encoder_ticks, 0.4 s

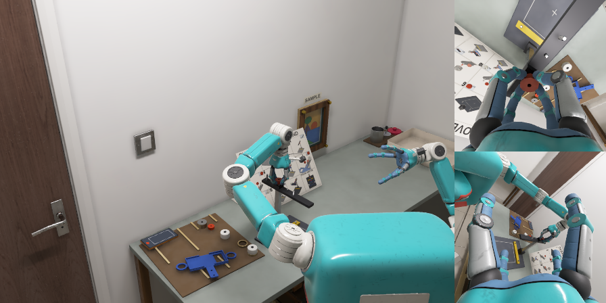R joints 54 33 -2 105 125 -80 58, 391 -106 405, -28 96 -7, 96 28 1, 126, tips 0 -73 123, 72 0 123, 0 72 123, -72 0 123. L joints 92 52 -62 76 -86 104 -102, 549 242 254, 2 0 -100, -84 -55 -1, 21, tips 0 15 122, 17 0 123, 0 -19 123, -17 0 122. Torso joints 364. Base. Camera -1064 450 1253, 88 0 -47, -1 -100 -3
2660,2423,2026,3240,3466,1138,2707,126,0,-73,123,72,0,123,0,72,123,-72,0,123,3095,2636,1344,2912,1074,3232,889,21,0,15,122,17,0,123,0,-19,123,-17,0,122,364,0,0,2048

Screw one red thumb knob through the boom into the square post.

2660,2423,2026,3239,3466,1138,2707,126,0,-73,123,72,0,123,0,72,123,-72,0,123,3086,2634,1354,2914,1063,3239,319,6,1,-18,96,-27,0,82,2,25,82,25,0,81,364,0,0,2048
